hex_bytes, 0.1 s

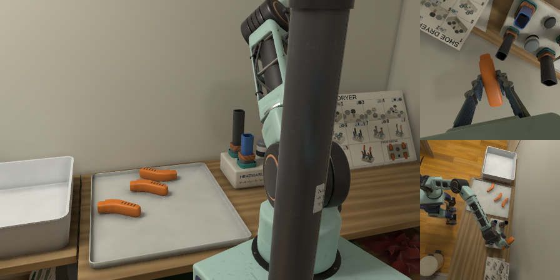R 293 260 1297, -6 76 64, -56 51 -65, 35. Base. Camera 608, 0 35 94, 100 -1 0

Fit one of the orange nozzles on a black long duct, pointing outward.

7F07FB8057F97D68E6FFF800800800
